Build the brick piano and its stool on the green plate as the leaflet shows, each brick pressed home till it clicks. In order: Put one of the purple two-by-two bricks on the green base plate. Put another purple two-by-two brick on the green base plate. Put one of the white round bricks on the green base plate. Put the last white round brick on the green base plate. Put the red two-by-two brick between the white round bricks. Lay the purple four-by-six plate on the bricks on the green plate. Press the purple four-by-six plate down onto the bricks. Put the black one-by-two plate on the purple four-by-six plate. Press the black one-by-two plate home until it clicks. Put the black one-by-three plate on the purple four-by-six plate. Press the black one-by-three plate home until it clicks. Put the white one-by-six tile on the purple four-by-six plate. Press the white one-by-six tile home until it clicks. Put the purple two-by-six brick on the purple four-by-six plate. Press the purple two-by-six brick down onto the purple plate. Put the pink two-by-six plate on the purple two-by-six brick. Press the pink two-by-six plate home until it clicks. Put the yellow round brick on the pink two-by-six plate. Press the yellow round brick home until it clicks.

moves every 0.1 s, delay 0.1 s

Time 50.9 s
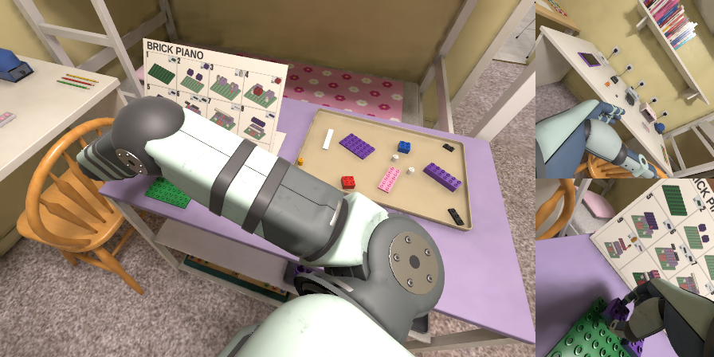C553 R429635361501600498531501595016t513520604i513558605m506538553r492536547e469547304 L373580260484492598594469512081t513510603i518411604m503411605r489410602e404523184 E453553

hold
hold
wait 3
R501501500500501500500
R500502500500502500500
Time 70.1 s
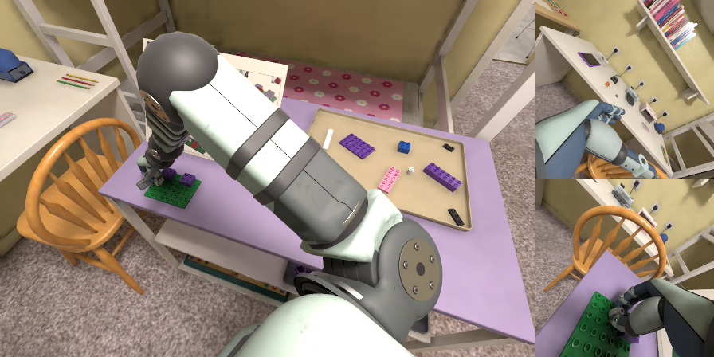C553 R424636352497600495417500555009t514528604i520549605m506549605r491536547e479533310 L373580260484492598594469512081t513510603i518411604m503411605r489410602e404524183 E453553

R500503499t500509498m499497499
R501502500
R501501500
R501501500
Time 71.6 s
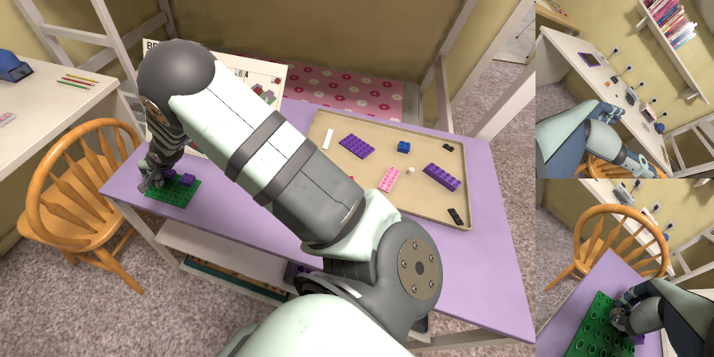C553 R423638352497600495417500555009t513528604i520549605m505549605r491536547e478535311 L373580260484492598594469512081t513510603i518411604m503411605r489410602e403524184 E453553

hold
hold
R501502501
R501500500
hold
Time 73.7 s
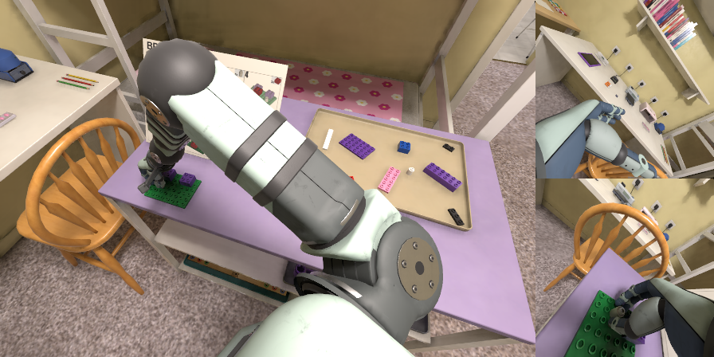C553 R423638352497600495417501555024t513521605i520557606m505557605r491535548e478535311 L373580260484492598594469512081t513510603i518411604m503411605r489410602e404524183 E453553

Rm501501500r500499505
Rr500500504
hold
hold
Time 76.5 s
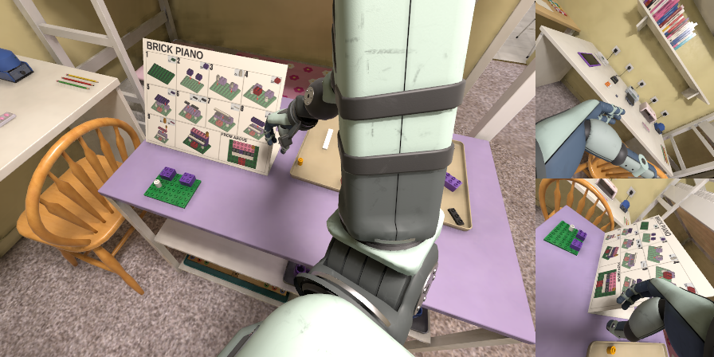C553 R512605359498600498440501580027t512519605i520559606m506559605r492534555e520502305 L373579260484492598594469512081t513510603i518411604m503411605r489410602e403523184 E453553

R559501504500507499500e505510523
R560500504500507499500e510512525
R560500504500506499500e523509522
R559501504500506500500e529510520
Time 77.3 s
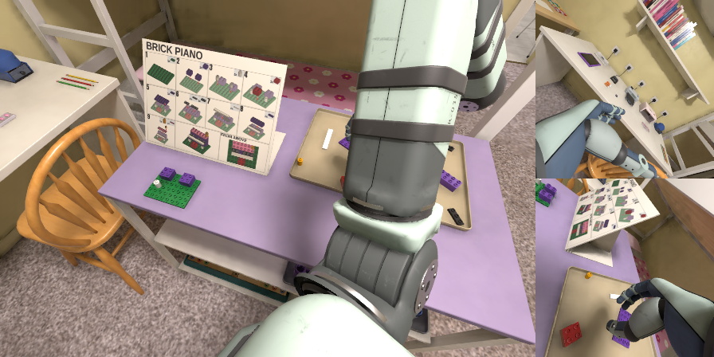C553 R561605363499600499456501590027t512519605i520559606m506559605r492534555e539511321 L373579260485492598594469512081t513510603i518411604m503411605r489410602e403523184 E453553

R558500503500506500500e538514507
R559500503501505500500
R559501503501505499500e539518504
R558503504501505499500e537523506
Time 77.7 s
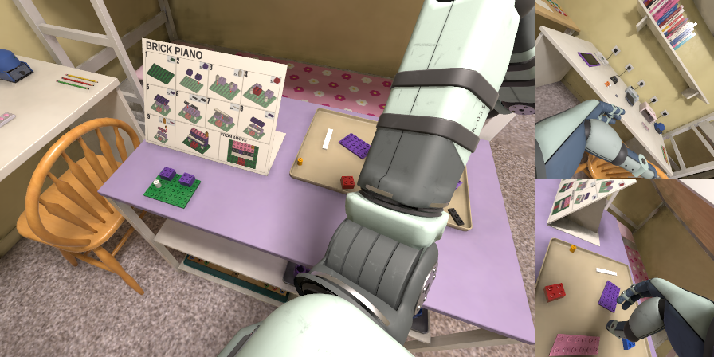C553 R586605364499600499463500593027t512519605i520559606m506559605r492534555e556518323 L373579260485492598594469512081t513510603i518411604m503411605r489410602e403523184 E453553

R551513503500505499500
R539529502500504500500
R525540501501503500500e524535512
R513544500501503499500e514535516
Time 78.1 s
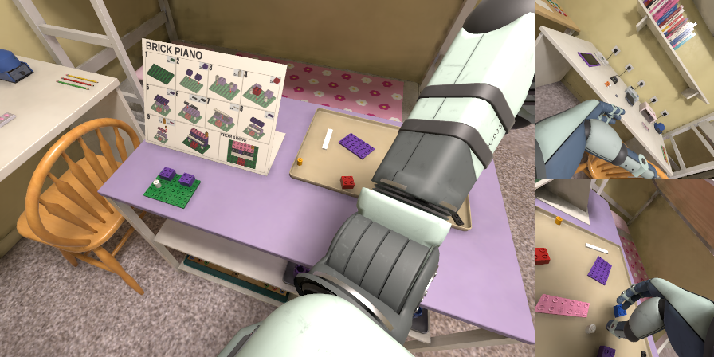C553 R603615366499600499468500595027t512519605i520559606m506559605r492534555e569530326 L373579260485492598594469512081t513510603i518411604m503411605r489410602e403523184 E453553

R505539499e506530515
R501528499e504522510
R500518499
R500510499
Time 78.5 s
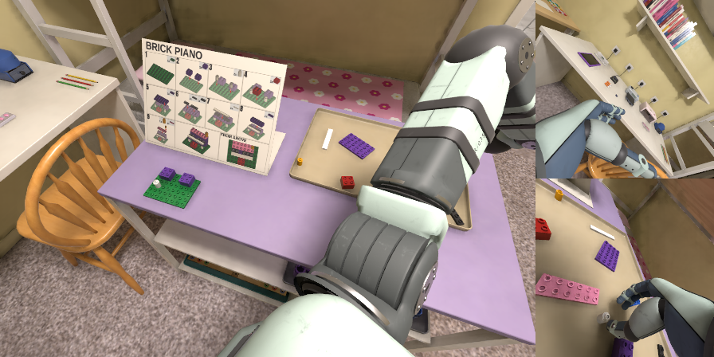C553 R604629366500600500469500595027t512519605i520559606m506559605r492534555e572540330 L373579260484492599594469512081t513510603i518411604m503411605r489410602e403523184 E453553

R500505498
R500501499
hold
hold
hold
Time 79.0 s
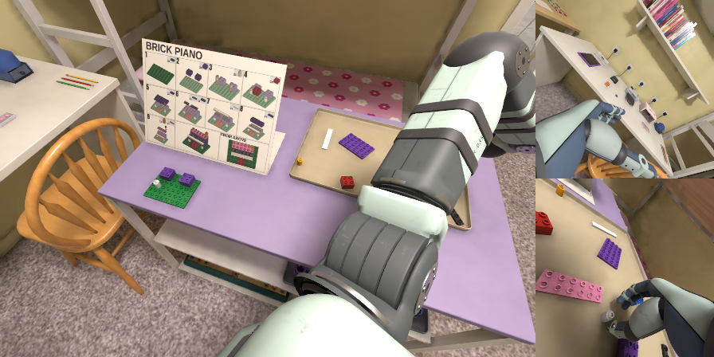C553 R604630366500600500469500595027t512519605i520559606m506559605r492534555e572541330 L373579260484492598594469512081t513510603i518411604m503411605r489410602e403523184 E453553

hold
hold
R499498498
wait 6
R500507498
R501514498
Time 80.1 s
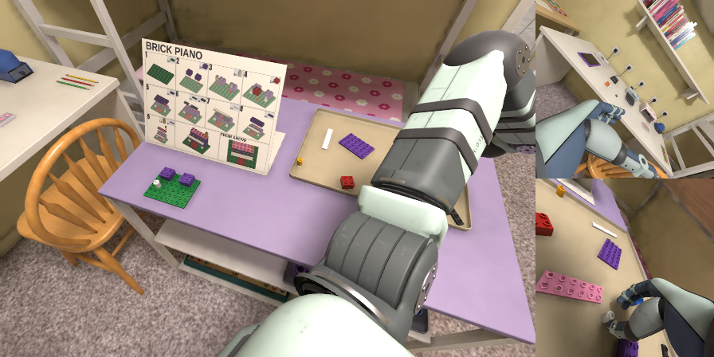C553 R604630366500600500469500595027t512519605i520559606m506559605r492534555e572541331 L373579260484492598594469512081t513510603i518411604m503411605r489410602e403523184 E453553

R501514498e502512504
R501509499e499510505
R500505499e500507503
R500502499
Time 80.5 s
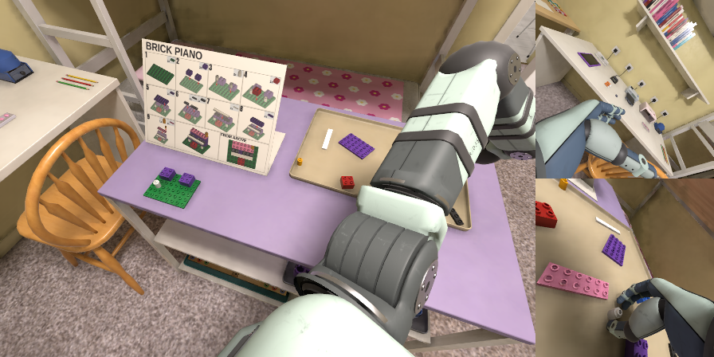C553 R604636365500600500469500595027t512519605i520559606m506559605r492534555e573546332 L373579260484492598594469512081t513510603i518411604m503411605r489410602e403523184 E453553

hold
hold
hold
Rt500504500i500495500m500496500
Rt500506500i500494500m500495500
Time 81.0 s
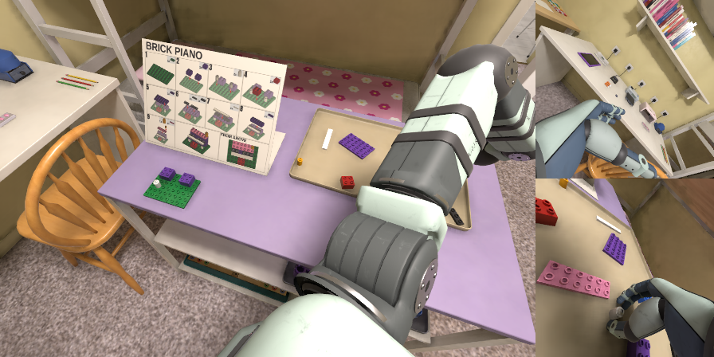C553 R604636365500600500469500595026t512520605i520558606m506558605r492534555e573546332 L373579260484492598594469512081t513510603i518411604m503411605r489410602e403523184 E453553

Ri500493500m500495500
Rt500505500i500493500m500495500
Rt500505500i500493500m500495500
Rt500505500i500493500m500495500
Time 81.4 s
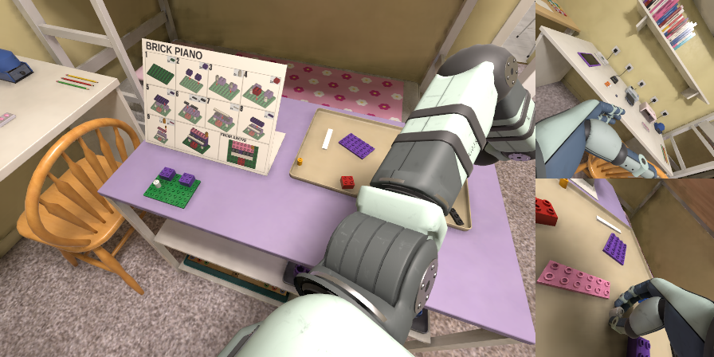C553 R604636365500600500469500595014t513526605i520551606m506552605r492534555e573546332 L373579260484492598594469512081t513510603i518411604m503411605r489410602e403523184 E453553

Rt500501500i499497499m500495500
Rt500503499i499496498m500499499
Rt501508497i499495498m499498498r500500499
Rt501513496i499494498m499497498r500500497
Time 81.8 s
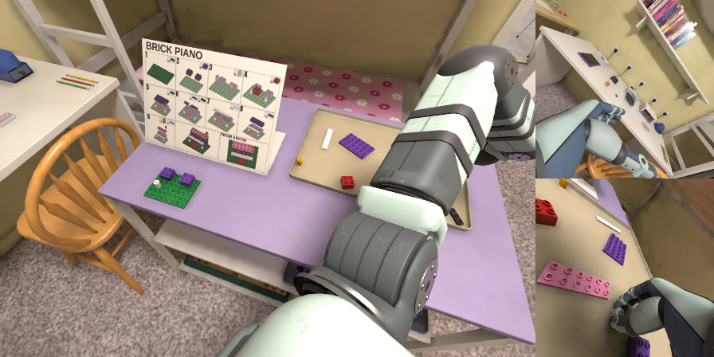C553 R604636365500600500469500595010t512526605i521548606m505550605r492534555e573546332 L373579260484492598594469512081t513510603i518411604m503411605r489410602e403523184 E453553

hold
Ri498493498m500496498
Rt502510497m500495498r500500498
Rr500500498
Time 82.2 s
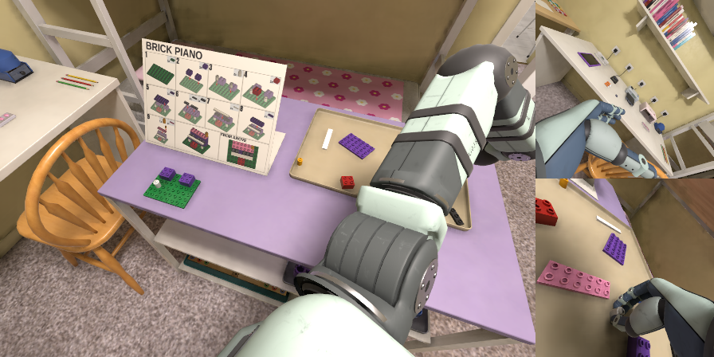C553 R604636365500600500469500595008t512528604i521548606m505550605r492534552e573546332 L373579260484492598594469512081t513510603i518411604m503411605r489410602e403523184 E453553

hold
R500498499r500500498
R500495499
R499488498
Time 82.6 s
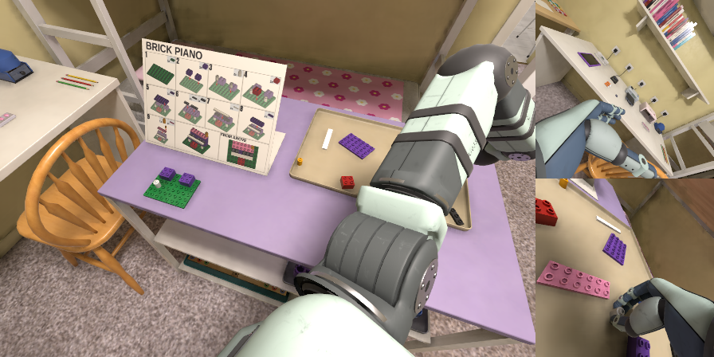C553 R604636365500600500469500595008t512528604i521548606m505549605r492534550e573546332 L373579260484492598594469512081t513510603i518411604m503411605r489410602e403523184 E453553

R499481498r500501498
R494472498
R485465497500498500500
R472469496500496500500e477468497
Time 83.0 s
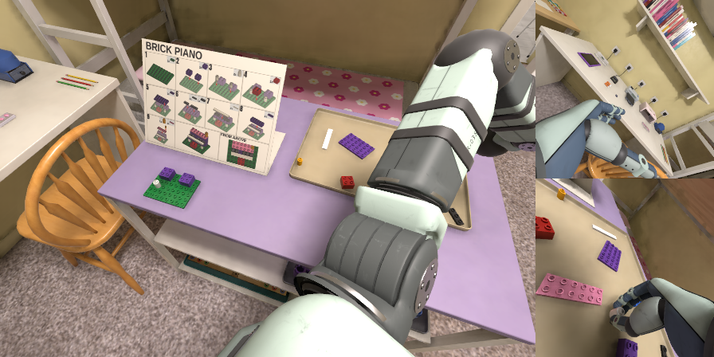C553 R601625365500600500469500595008t512528604i521548606m505549605r492535548e567538332 L373579260484492598594469512081t513510603i518411604m503411605r489410602e403523184 E453553

R457481494500495500500r500501499e472469497
R448492492500495501500
R445498492500495500500
R445499493500494500500
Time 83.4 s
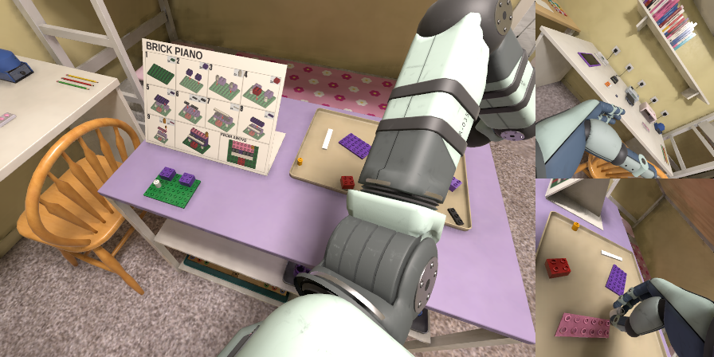C553 R584620363500600500463500593008t512528604i521548606m505549605r492536547e558529332 L373579260484492598594469513081t513510603i518411604m503411605r489410602e403523184 E453553

R446499493500493500500
R446498492500493501500
R445498492500493501500
R446498492500493500500
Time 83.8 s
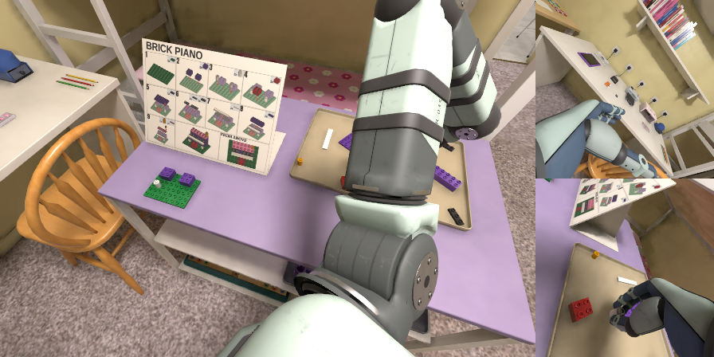C553 R561620360500600500454500589008t512528604i521548606m505549605r492536547e543523332 L373579260484492598594469513081t513510603i518411604m503411605r489410602e403523184 E453553

R445499493500492500500
R445499493500492500500
R446499493500493500500
R446498493500492500500
